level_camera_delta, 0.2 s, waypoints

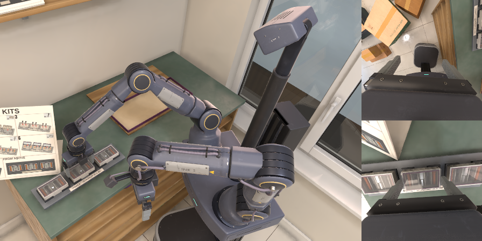R -283 1077 733, -3 100 6, 71 -2 70, 100. L -15 816 458, 0 100 0, -35 0 94, 110. Base. Camera 1135, 9 71 70, 99 -13 0

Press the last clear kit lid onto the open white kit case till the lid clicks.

R500500500499500499490 L500500501500500500500 B500500500
